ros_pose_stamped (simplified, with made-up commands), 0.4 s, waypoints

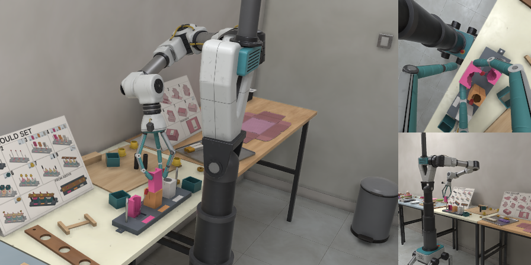R 231 -61 996, -24 14 -96, 95 -14 -26, 40, tips 0 -23 197, 26 11 199, -26 11 199. Base. Camera -387 1265 1705, 32 -88 -35, -92 -38 9
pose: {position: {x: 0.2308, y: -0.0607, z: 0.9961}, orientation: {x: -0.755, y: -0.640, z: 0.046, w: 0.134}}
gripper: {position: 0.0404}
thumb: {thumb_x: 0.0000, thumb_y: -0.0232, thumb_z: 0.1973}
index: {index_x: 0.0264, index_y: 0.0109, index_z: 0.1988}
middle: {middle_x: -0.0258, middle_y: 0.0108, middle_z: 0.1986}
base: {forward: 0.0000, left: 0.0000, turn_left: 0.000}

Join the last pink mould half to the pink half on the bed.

pose: {position: {x: 0.2277, y: -0.0575, z: 0.8919}, orientation: {x: -0.748, y: -0.649, z: 0.042, w: 0.137}}
gripper: {position: 0.0254}
thumb: {thumb_x: 0.0000, thumb_y: -0.0230, thumb_z: 0.1972}
index: {index_x: 0.0150, index_y: 0.0087, index_z: 0.1963}
middle: {middle_x: -0.0146, middle_y: 0.0082, middle_z: 0.1964}
base: {forward: 0.0001, left: -0.0001, turn_left: 0.000}
